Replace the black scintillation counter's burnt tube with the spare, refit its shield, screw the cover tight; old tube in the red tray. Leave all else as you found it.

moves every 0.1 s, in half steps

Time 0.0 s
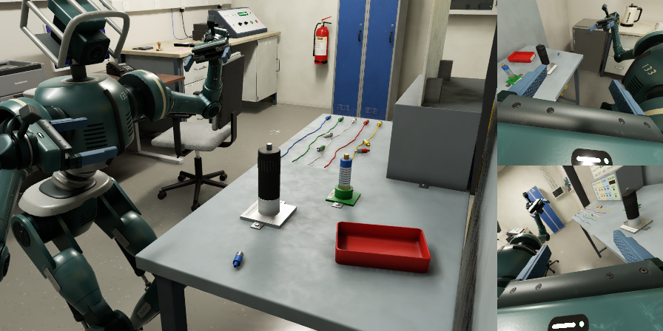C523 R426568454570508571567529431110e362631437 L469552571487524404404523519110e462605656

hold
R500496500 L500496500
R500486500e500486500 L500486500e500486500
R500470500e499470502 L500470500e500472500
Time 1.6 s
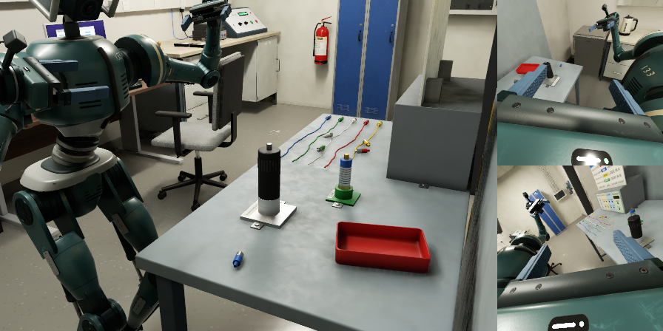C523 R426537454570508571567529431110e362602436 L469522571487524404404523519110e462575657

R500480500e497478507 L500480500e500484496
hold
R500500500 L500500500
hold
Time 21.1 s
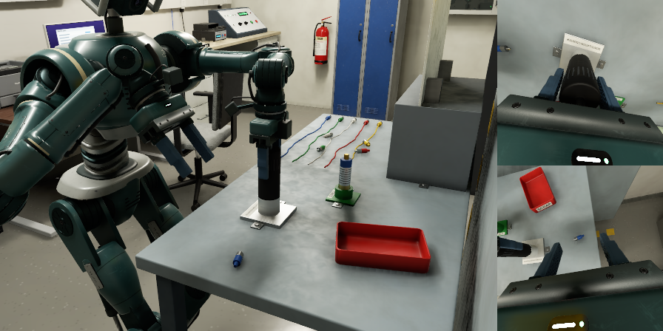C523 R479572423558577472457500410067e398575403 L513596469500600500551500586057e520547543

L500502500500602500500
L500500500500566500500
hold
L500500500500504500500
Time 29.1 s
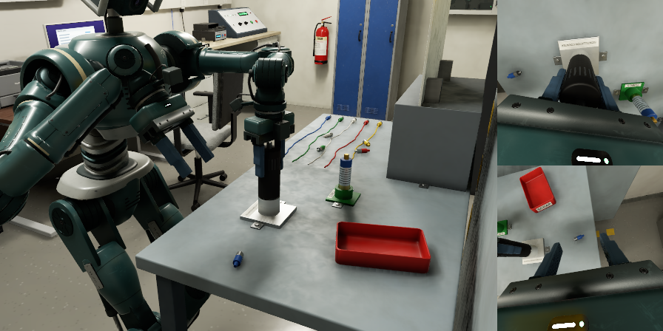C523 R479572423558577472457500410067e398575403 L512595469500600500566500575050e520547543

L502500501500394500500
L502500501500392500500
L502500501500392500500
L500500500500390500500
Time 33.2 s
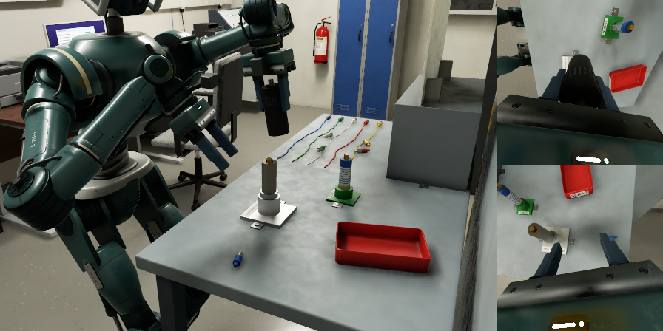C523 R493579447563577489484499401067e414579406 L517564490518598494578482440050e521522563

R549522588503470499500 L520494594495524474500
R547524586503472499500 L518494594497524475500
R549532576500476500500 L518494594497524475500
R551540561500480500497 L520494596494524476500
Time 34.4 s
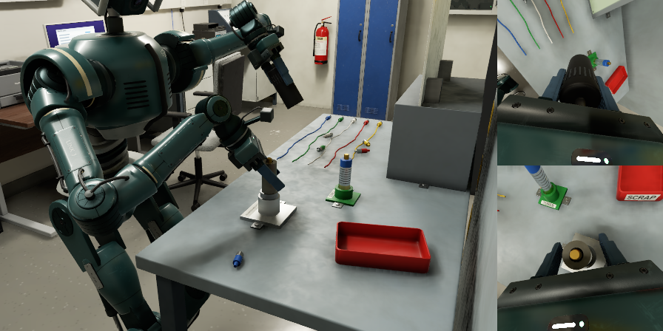C523 R518601469564576504507500400064e432591420 L526562535550582472534451419050e512534622

R500500500
hold
R498500499500500500495
R497500501
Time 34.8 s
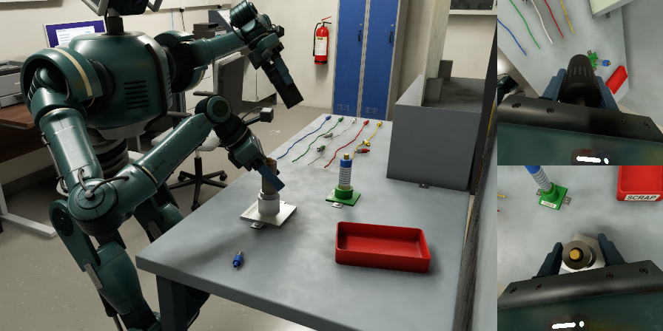C523 R518601469564576504507500400059e432591420 L526562535550582472534452419050e512534622

R495502502500500500495
hold
R497500501500500500495
hold
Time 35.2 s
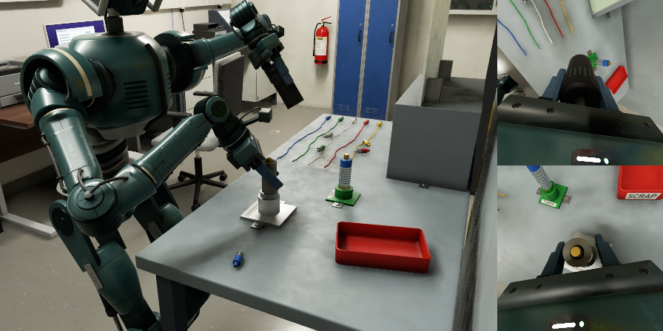C523 R517601469564576504507500400050e431591420 L526562535550582472534452419050e512534622

R500500500500500500495
R500500500
R500500500500500500495
hold
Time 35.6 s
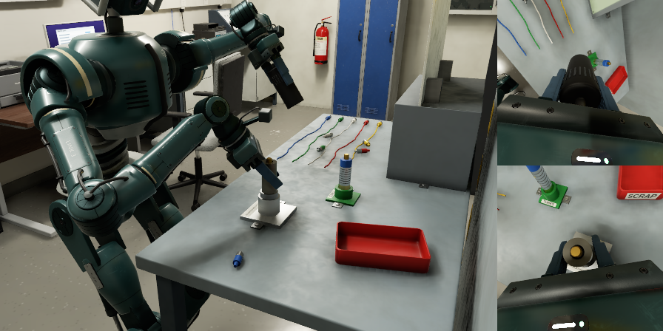C523 R517601469564576504507500400040e431591420 L526562535550582472534452419050e512534622

R500500500500500500495
hold
R500500500500500500495
hold
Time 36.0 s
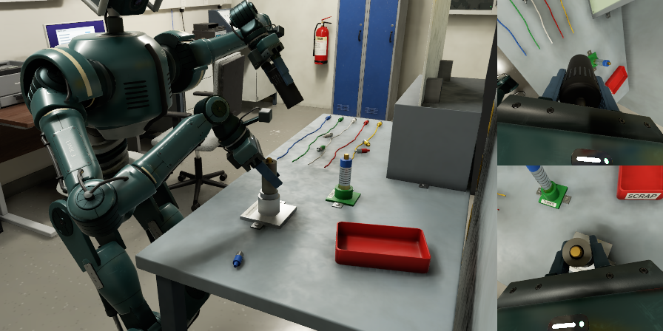C523 R517601469564576504507500400033e431591420 L526562535550582472534452419050e512534622

R500500500500500500495
hold
R500498500
R500486500
R500470500
R500446500
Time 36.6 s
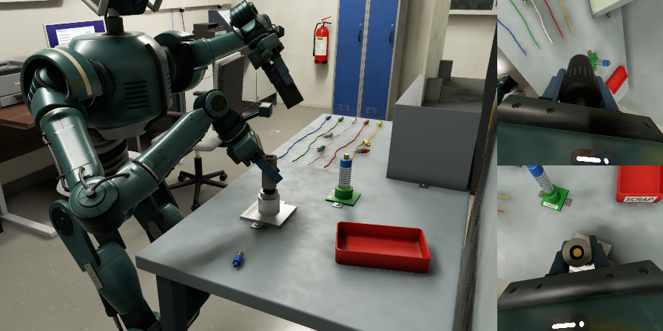C523 R517597469564576504507500400033e433590420 L526562535550582472534452419050e512534622

R500426500
R500414500
R494416504
R474448526
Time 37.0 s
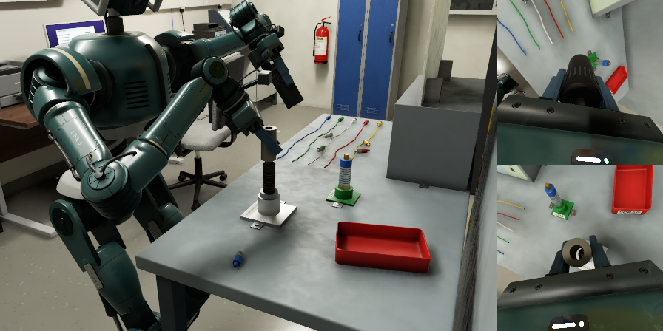C523 R516580470564576504507500400033e440582420 L526562535550582472534452419050e512534622

R452488550
R440528562500498500500
R442558559500494500500
R454582546502488501500
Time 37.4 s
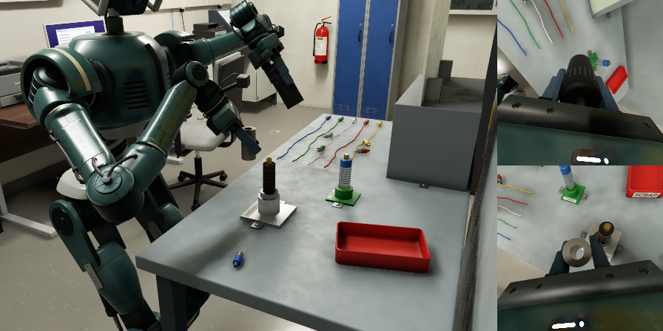C523 R505588483565576506510499401033e440585422 L526562535550582472534452419050e512534622

R468594532502484501500
R478602523500482500500
R484600517500482500500
R491580512500488500500
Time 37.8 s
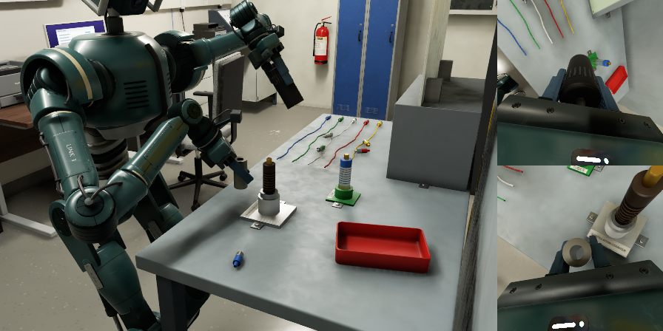C523 R500609487563577514522500403033e428595421 L526562535550582472534452419050e512534622

R496560505
R497540501
R497526501
R500512500
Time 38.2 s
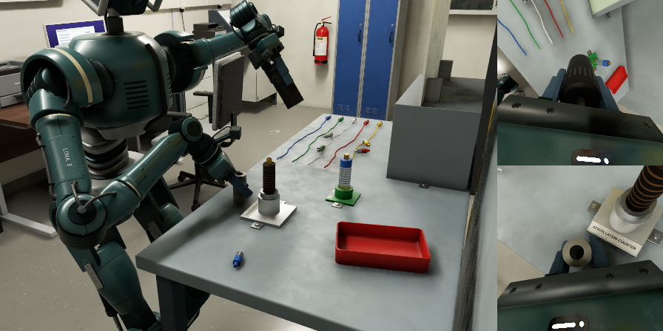C523 R500617488563576515523500403033e423599422 L526562535550582472534452419050e512534622

hold
hold
hold
R500500500500500500521
hold
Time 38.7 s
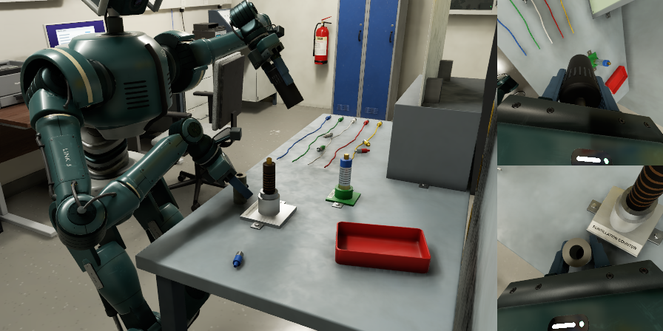C523 R500617488563576515523500403038e423599422 L526562535550582472534452419050e512534622

hold
hold
hold
hold
R496494499
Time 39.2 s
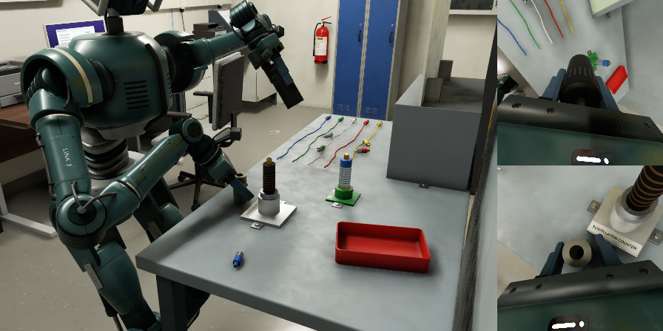C523 R500617488563576515523500403054e423599422 L526562535550582472534452419050e512534622

R488486497
R477472493
R463454490
R463436481
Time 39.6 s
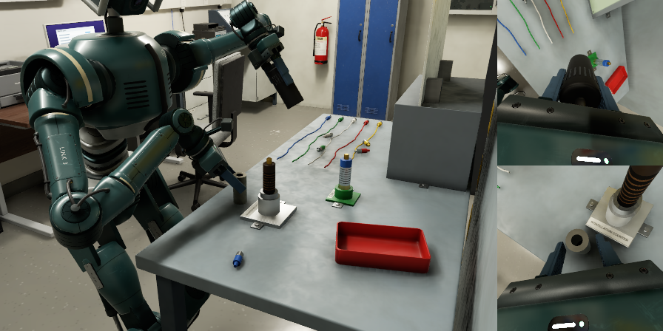C523 R494610486563576515523500403054e422597420 L526562535550582472534452419050e512534622

R474422468500504500500
R496418455501510498500
R521420448499514497500
R539428445499516497500
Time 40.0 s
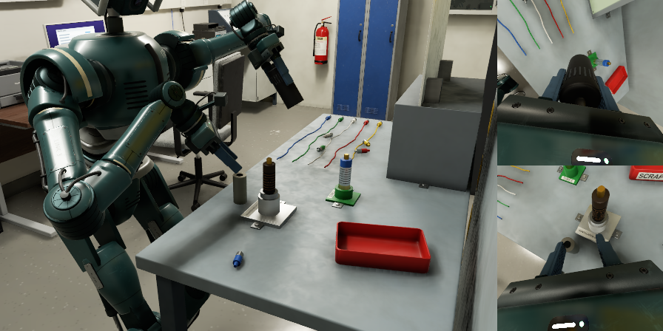C523 R495592476565575510516500401054e424589415 L526562535550582472534452419050e512534622

R552440445501516498500
R556468458501514498500
R557508476501508498500
R555538492
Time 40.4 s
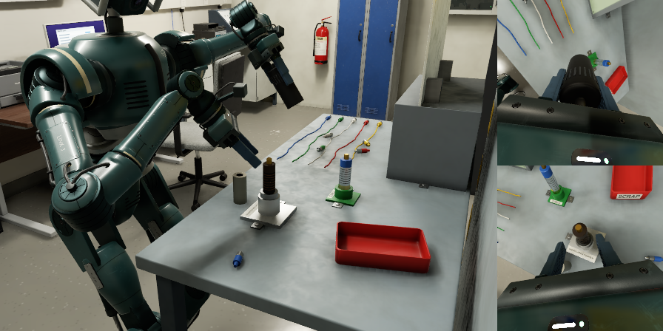C523 R507589469566575505508500400054e429585415 L526562535550582472534452419050e512534622

R551550501
R542546504
R528532505
R514518502
